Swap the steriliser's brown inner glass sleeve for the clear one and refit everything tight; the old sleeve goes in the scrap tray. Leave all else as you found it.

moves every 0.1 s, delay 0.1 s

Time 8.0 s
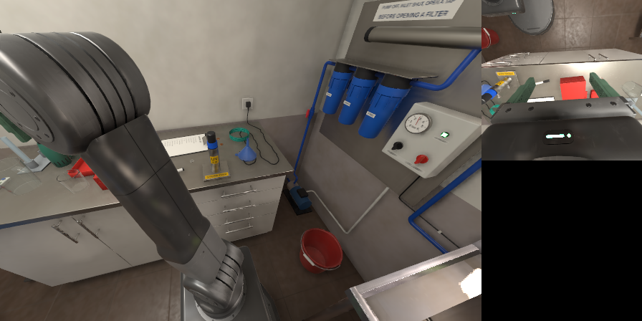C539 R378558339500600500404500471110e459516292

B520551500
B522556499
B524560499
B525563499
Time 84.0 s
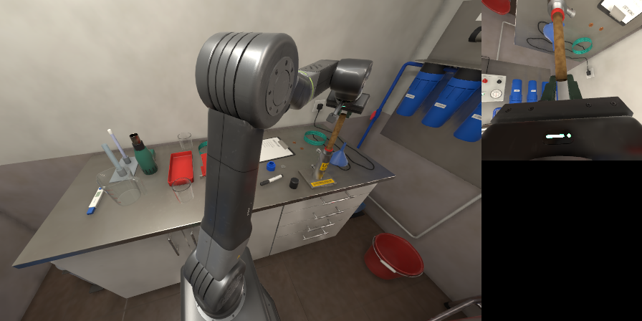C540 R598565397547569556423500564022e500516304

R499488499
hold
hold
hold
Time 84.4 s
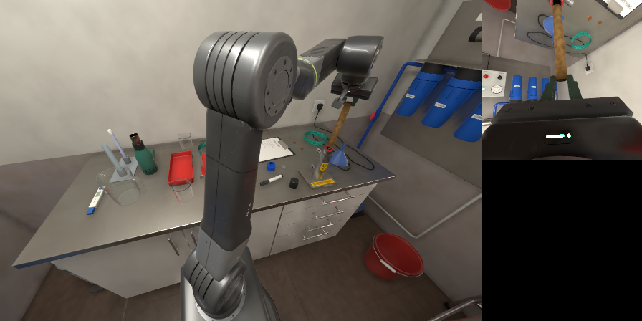C540 R598556397547569556423500564022e500516304

hold
R493495500498497498500
R484491500496493497500
R469494499493487494500
R456501498489481492500
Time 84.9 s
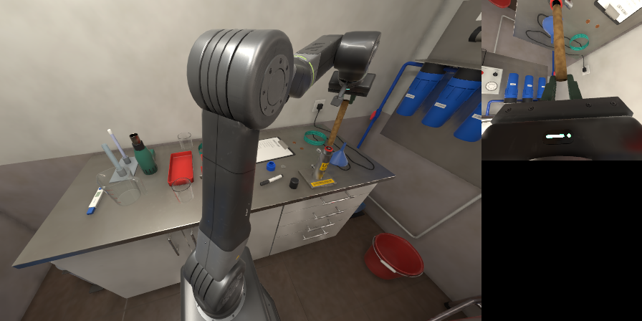C540 R594554397545569556419505558022e499515303

R447507499487477491500
R446510499487475491500
R447512499488475491500
R448512499489474490500
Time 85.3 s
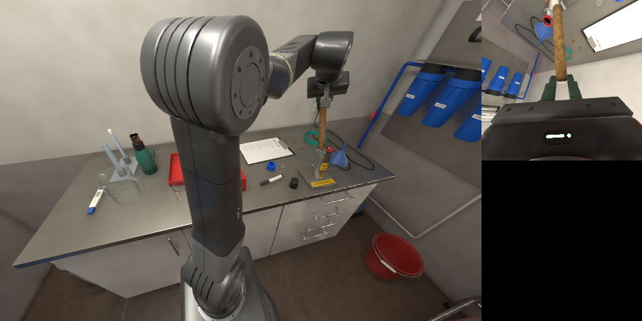C540 R572558397536574557407526525022e491513295

R448512499489474490500
R448512498490474491500
R449513498490474491500
R450513499491474491500
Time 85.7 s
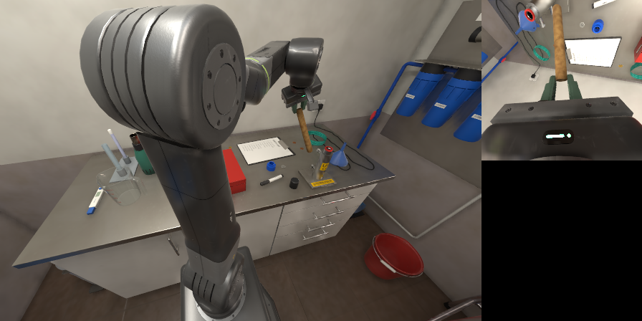C540 R550563397525578557410540484022e485512287

R451513499492473490500
R452513499492473490500
R453513498492473491500
R454514499493473491500
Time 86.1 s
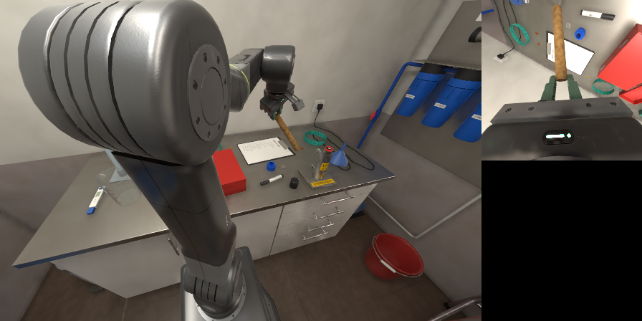C539 R530569396515582555431548446022e482512281

R454513499494473491500
R454513498494473491500
R455513498494472491500
R456514499495472491500
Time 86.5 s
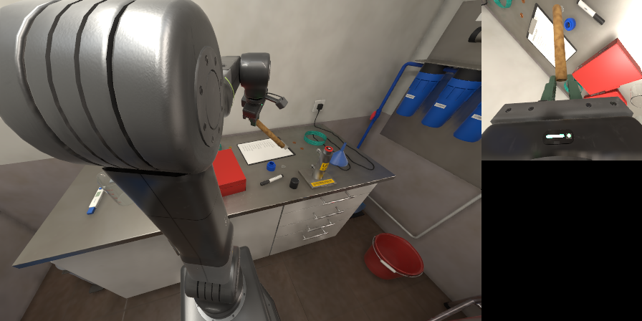C539 R510575396506586551465549420022e482512278

R456514499496472491500
R456514498496473491500
R457514498496473491500
R457514498496472491500
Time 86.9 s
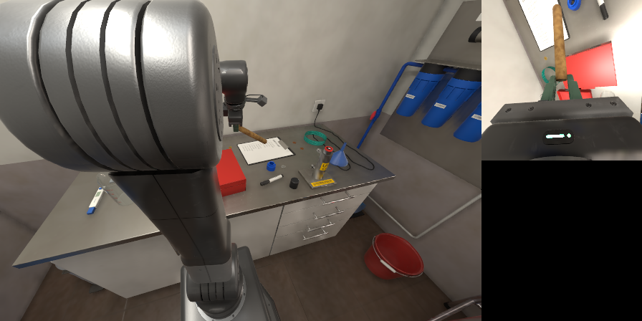C539 R491581395498589546508546411022e483512277

R457514499497472491500
R457514499497472491500
R458515498498473491500
R458515498498473491500
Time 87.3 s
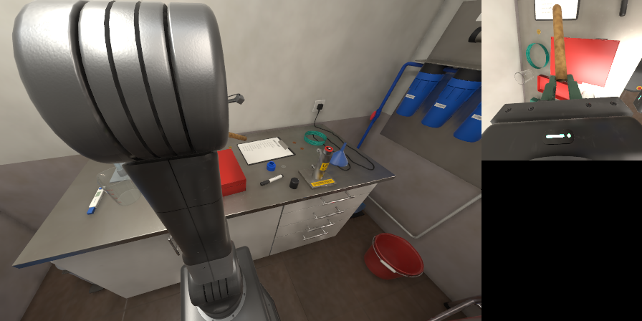C540 R473588394493592539549537421022e483512281

R458515498498472491500
R457515498498472491500
R457516498498472491500
R457517498498472491500
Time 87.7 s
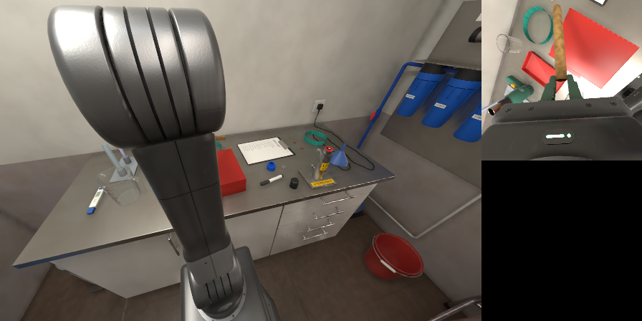C540 R455594393491594533582526448022e481512287

R458517498499472491500
R458517498499472492500
R457518499499472492500
R458520499499473492500
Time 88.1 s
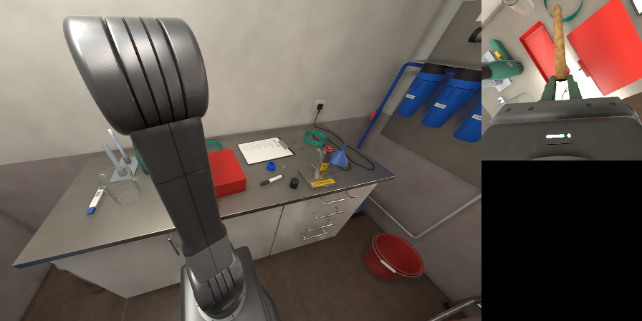C540 R436602393492596527598512486022e475513295

R462521498499475492500
R468520498499478494500
R480518499499485496500
R491514499500492498500
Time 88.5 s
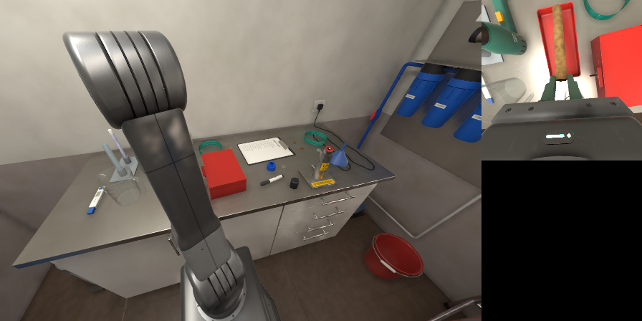C540 R421611392494597523598502521022e466516304

R497508499500497499500
hold
hold
hold
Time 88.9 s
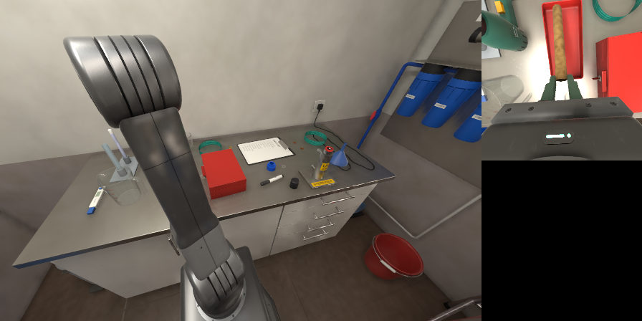C540 R419614392494597522597500525022e463517306

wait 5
R502499500
hold
R502499499
hold
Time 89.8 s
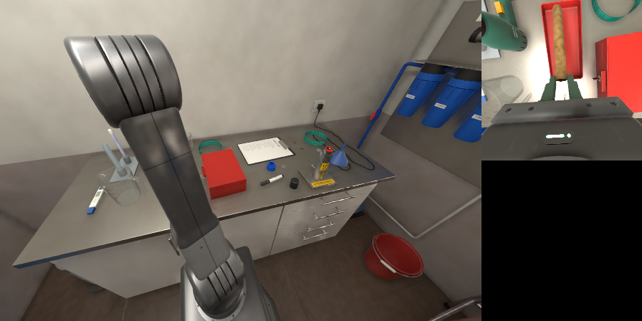C540 R420614392494597522597500525022e463517306

hold
R501510498
R502521497501499500500
R502525497
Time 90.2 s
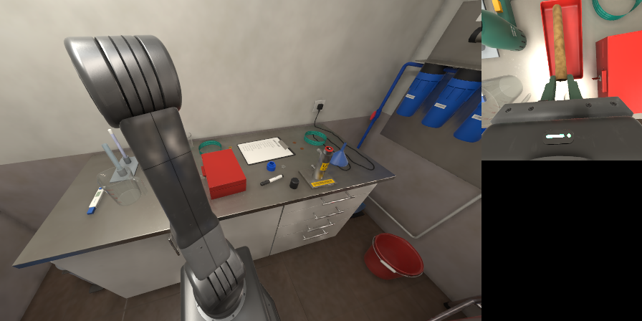C540 R420617392494597522597500525022e463517307

R501523498
R500522499
R501521499
R501521499
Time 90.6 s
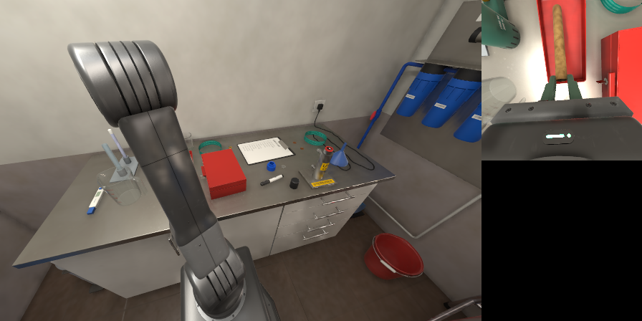C540 R420628391494597523597500526022e460518310

R501521499
R501521500
R501522500
R501522499
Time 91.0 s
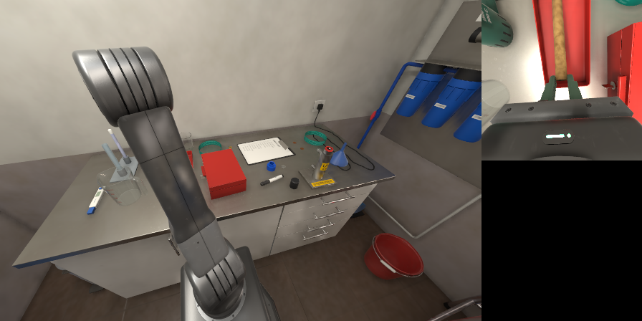C540 R420637391494597523597500526022e456520314

R500522499
R500521499
R501521499
R501519499
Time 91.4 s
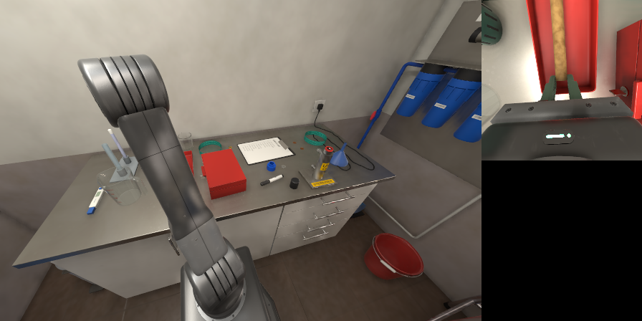C540 R420647391494597523597500526022e452523319

R501516499
R501509499
hold
R501499499499500500505
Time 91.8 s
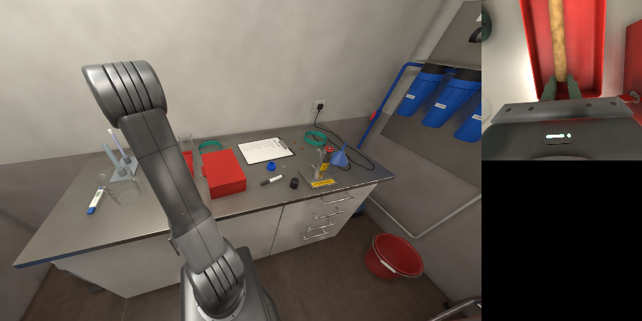C540 R420652391494597523597500526022e449526323

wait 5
R501500499500500500511
hold
hold
R500499499
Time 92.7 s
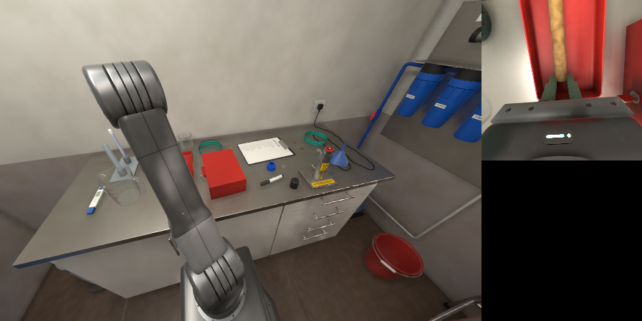C540 R420652391494597523597500526022e449526323

hold
hold
R501499500
hold
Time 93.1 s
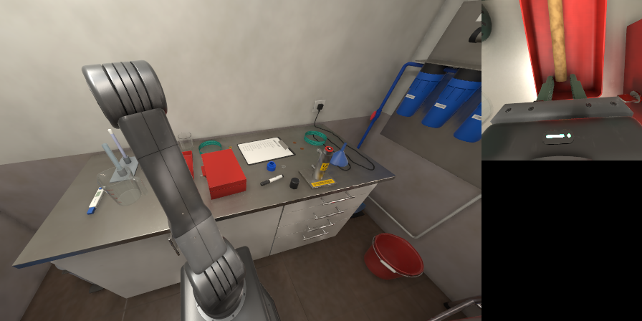C540 R420652391494597522597500526033e449526323

hold
hold
R501487499
R501473499500501501500
R500464499501506503500
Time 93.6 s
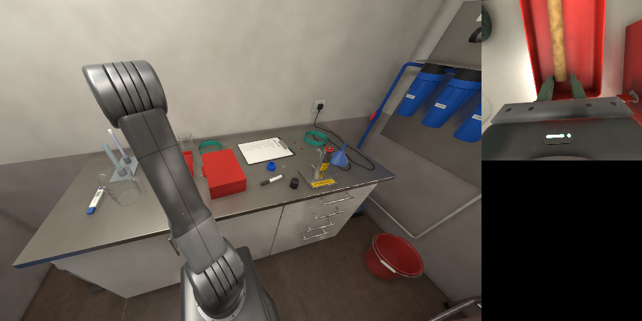C540 R420651391494597522597500526033e450525322

R497463500501512505500
R491464500501518509500
R486466500500524512500
R482468500500526514500
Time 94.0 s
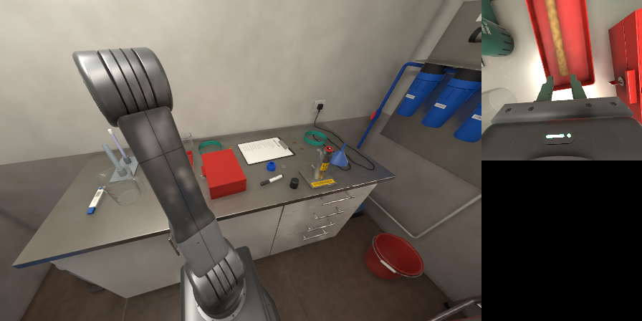C540 R418635391490596525599507510033e457520313

R479470500499526515513
R476471500498525515500
R474472500497525516500
R473473500496525516500
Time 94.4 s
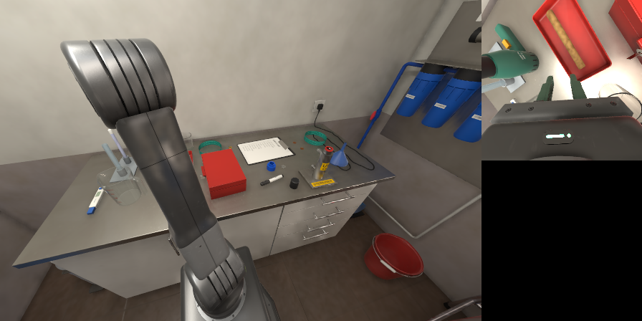C540 R409622392480594529592528472033e460518307

R472475499495524517500
R471476500495524517500
R471476500494524517500
R470477500493524516500
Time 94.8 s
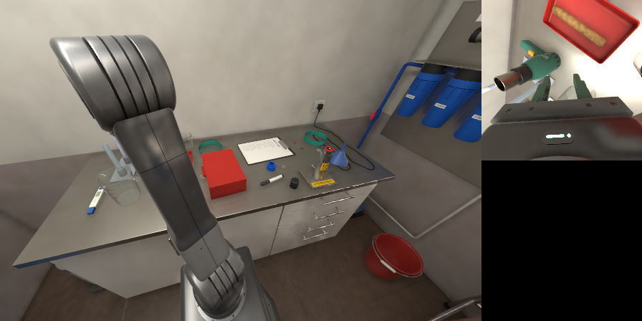C540 R397611392469589532566545440046e461517304

R469478500493524516500
R468479501493523517500
R469480501492523517500
R468482501491523518500
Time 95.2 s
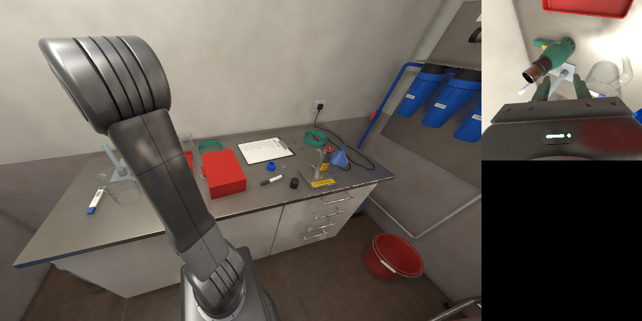C540 R383602392460584536529549418046e459517303

R467483501490522518500
R467485501489521518500
R466486502489521518500
R465490503488521518500
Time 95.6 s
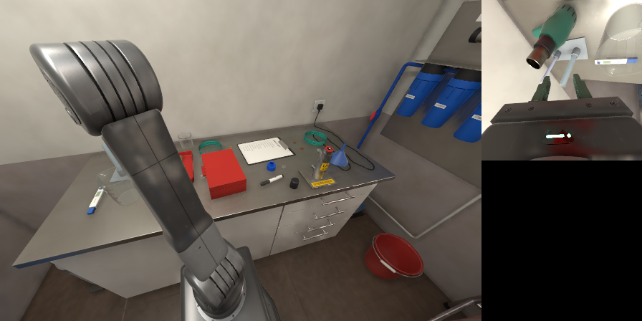C540 R369595393452579538488538408046e455518304

R466495503488520518500
R470501504488518517500
R476507504489516515500
R484509504492512511500
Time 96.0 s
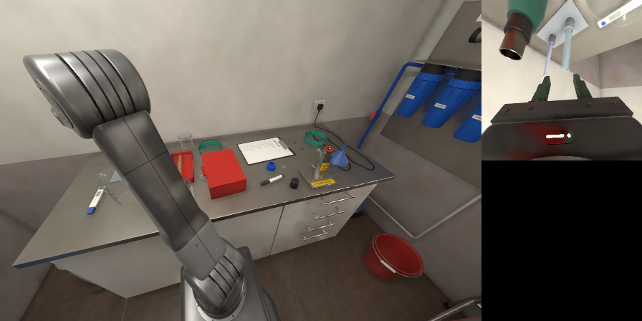C540 R354593394444572540454514412046e448521307

R492508503495507507500
R498505501498503504500
hold
hold
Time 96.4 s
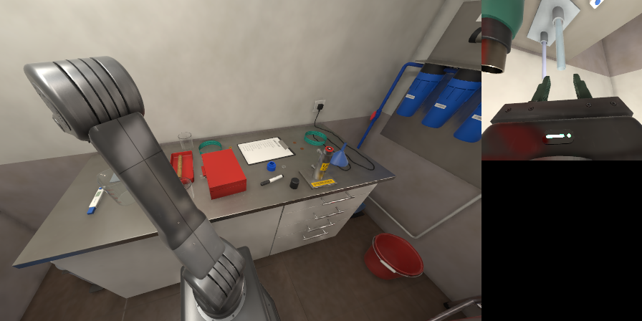C540 R349597396441569541443500418046e445523309

R502498500
hold
hold
hold
R493510506500501500500
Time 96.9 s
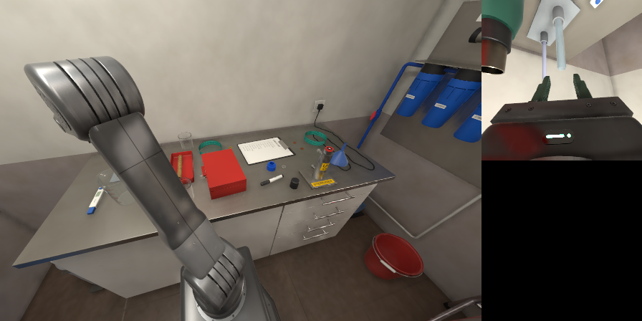C540 R349597396441569541443500418046e445523310

R484520512
R481524514
R485517511
R493509505
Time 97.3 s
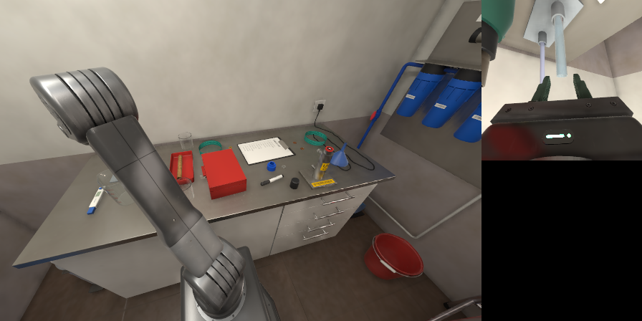C540 R343605401441569542442500418046e438527314

R499502501
hold
R502499499500500500496
hold
hold
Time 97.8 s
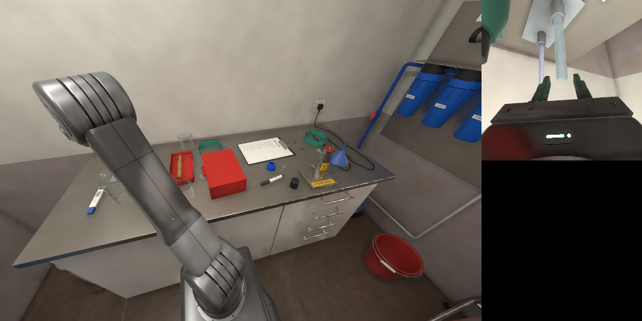C540 R342607402441569542442500418046e436529316

hold
R502498500500500501496
R502498500500500501496
R501498499500500500496
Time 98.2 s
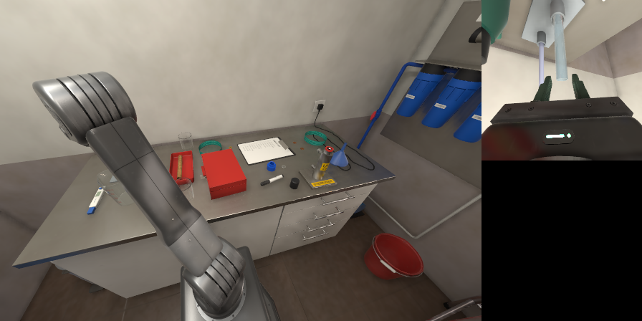C540 R342606402441569542442500418038e436529316

R501499499500500500496
R501499499500500500496
R502499499500500500496
R502498499500500500496
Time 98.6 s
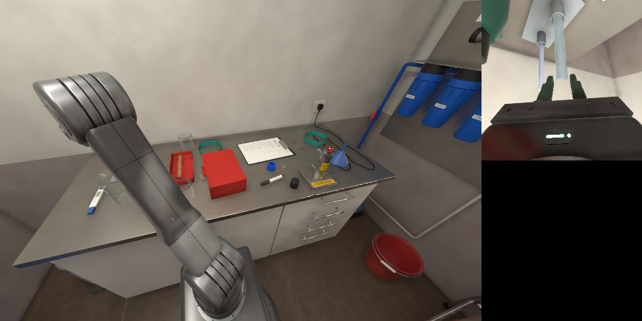C540 R342606402441569542442500418030e436529316

R502498499500500500496
R501499499500500500496
R501499499500500500496
R502499499500500500496
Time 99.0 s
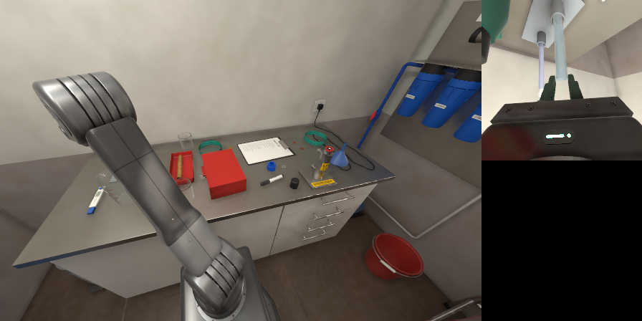C540 R341606402441569542442500418022e436529316

R502499500500500501496
hold
R501499499501500500496
hold
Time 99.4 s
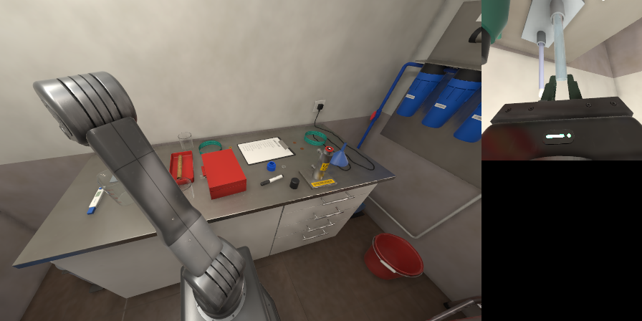C540 R342606402441569542442500418022e436529316

R501499499500500500500
hold
hold
hold
R502487499
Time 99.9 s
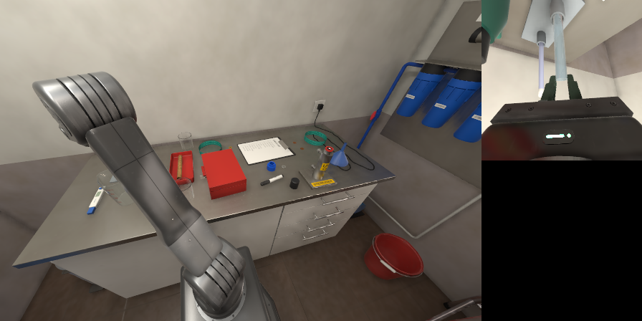C540 R341606402441569542442500418022e435529316

R502475499
R502468499
R502467499
R502461500
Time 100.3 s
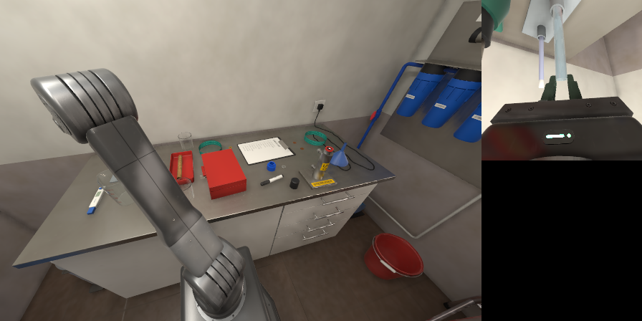C540 R342598402441569542442500418022e438528314

R504455500
R508449499
R513445499500501500500
R519445499500502500500
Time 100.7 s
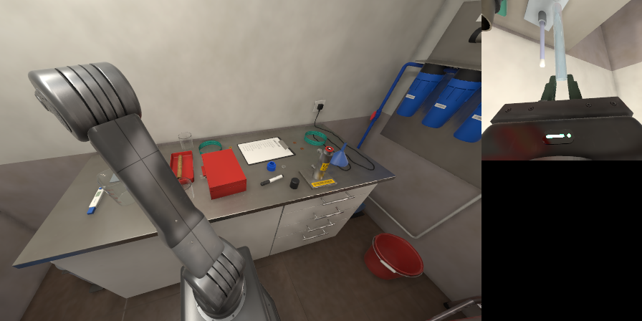C540 R343580402441569542442500418022e442525312

R525447499500503500500
R531451499501503500500
R537454499501503501500
R543459499500504501500
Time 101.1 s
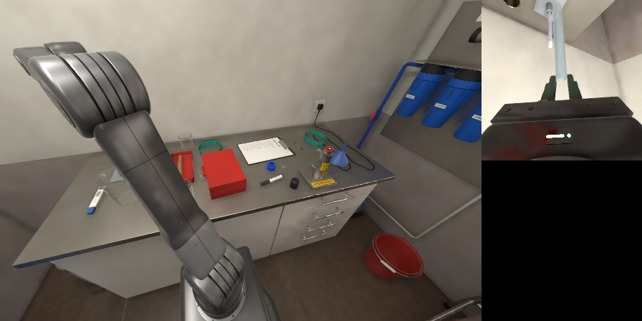C540 R353558402443569544439500421022e450521308

R546463498500505500500
R549468499500506500500
R551472499500506500500
R554476499500507500500
